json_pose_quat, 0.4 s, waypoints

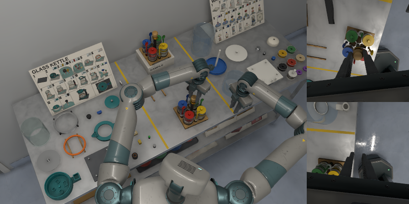R 583 -354 931, 1 1 -100, -91 -42 -1, 25. L 631 -139 964, 0 0 -100, -67 -74 0, 33. Base. Camera -190 73 2291, 51 0 -86, 0 -100 0
{"right": {"position": [0.583, -0.354, 0.931], "rotation": [0.005, -0.843, 0.538, -0.001], "gripper": 0.025}, "left": {"position": [0.631, -0.139, 0.964], "rotation": [0.000, 0.934, -0.357, -0.001], "gripper": 0.033}, "base": [0.000, 0.000, 0.000]}

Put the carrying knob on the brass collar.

{"left": {"position": [0.631, -0.140, 0.963], "rotation": [-0.001, 0.643, -0.766, -0.002], "gripper": 0.028}}
